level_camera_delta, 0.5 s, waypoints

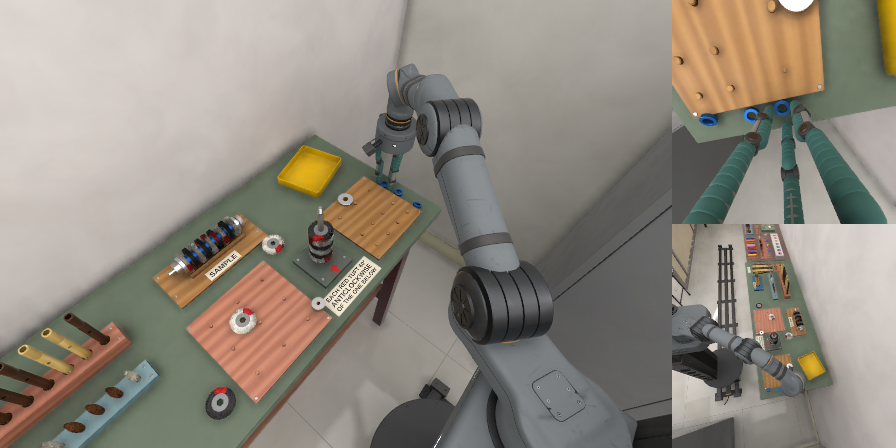R 163 719 703, 0 100 0, -98 0 18, 29. Base. Camera 726, 2 80 60, 100 -2 0

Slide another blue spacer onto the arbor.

R424370388500500500495 B500500500
